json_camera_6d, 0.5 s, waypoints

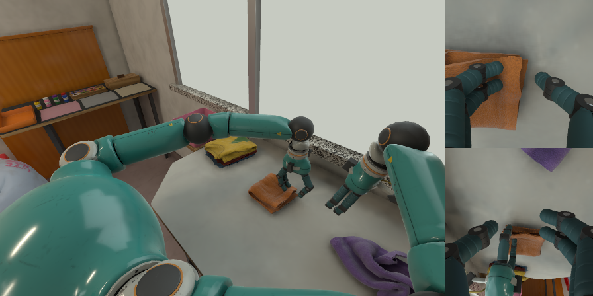R 310 133 590, -9 62 78, -69 53 -50, 49, tips 0 -33 145, 12 32 146, -12 33 146. L 242 142 759, 9 83 54, 68 35 -65, 37, tips 0 28 145, 12 -26 146, -12 -26 146. Base. Camera 598, -8 -83 -56
{"right": {"position": [0.310, 0.133, 0.590], "rotation": [0.718, 0.580, -0.385, -0.690, 0.526, -0.496], "gripper": 0.049, "thumb": [0.000, -0.033, 0.145], "index": [0.012, 0.032, 0.146], "middle": [-0.012, 0.033, 0.146]}, "left": {"position": [0.242, 0.142, 0.759], "rotation": [0.731, -0.426, 0.533, 0.677, 0.350, -0.648], "gripper": 0.037, "thumb": [0.000, 0.028, 0.145], "index": [0.012, -0.026, 0.146], "middle": [-0.012, -0.026, 0.146]}, "base": [0.000, 0.000, 0.000]}

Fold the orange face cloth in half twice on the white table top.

{"right": {"position": [0.310, 0.133, 0.590], "rotation": [0.718, 0.580, -0.385, -0.690, 0.526, -0.496], "gripper": 0.049, "thumb": [0.000, -0.033, 0.145], "index": [0.012, 0.032, 0.146], "middle": [-0.012, 0.033, 0.147]}, "left": {"position": [0.239, 0.123, 0.747], "rotation": [0.739, -0.427, 0.521, 0.671, 0.396, -0.627], "gripper": 0.040, "thumb": [0.000, 0.029, 0.145], "index": [0.012, -0.028, 0.146], "middle": [-0.012, -0.027, 0.146]}, "base": [0.000, 0.000, 0.000]}
